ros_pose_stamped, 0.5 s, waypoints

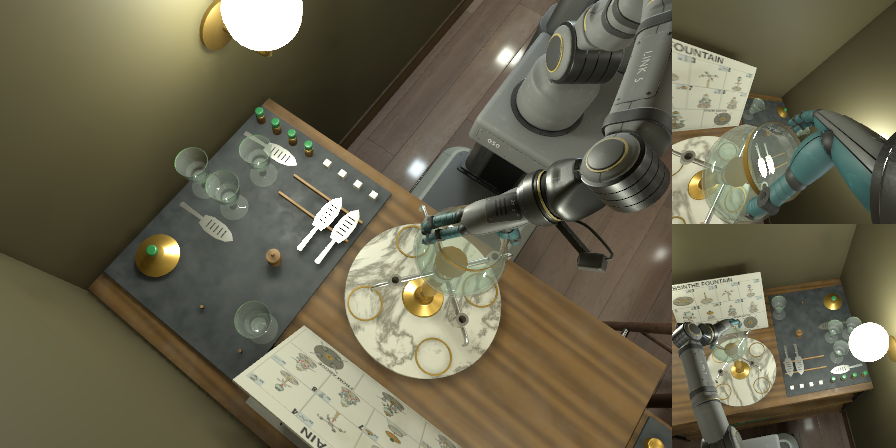R 505 21 417, -1 0 -100, 58 -82 0, 81, tips 13 -20 98, 18 99 98, 3 98 101. Base. Camera 779 0 1044, -27 -21 -94, -60 80 0
pose: {position: {x: 0.5050, y: 0.0210, z: 0.4169}, orientation: {x: -0.953, y: -0.302, z: 0.003, w: 0.001}}
gripper: {position: 0.0806}
thumb: {thumb_x: 0.0129, thumb_y: -0.0197, thumb_z: 0.0984}
index: {index_x: 0.0178, index_y: 0.0993, index_z: 0.0979}
middle: {middle_x: 0.0032, middle_y: 0.0983, middle_z: 0.1008}
base: {forward: 0.0000, left: 0.0000, turn_left: 0.000}

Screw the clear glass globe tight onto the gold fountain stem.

pose: {position: {x: 0.5023, y: 0.0227, z: 0.4171}, orientation: {x: -0.638, y: -0.770, z: 0.003, w: 0.002}}
thumb: {thumb_x: 0.0129, thumb_y: -0.0186, thumb_z: 0.0987}
index: {index_x: 0.0176, index_y: 0.0973, index_z: 0.0993}
middle: {middle_x: 0.0032, middle_y: 0.0973, middle_z: 0.1008}
base: {forward: 0.0000, left: -0.0001, turn_left: 0.000}
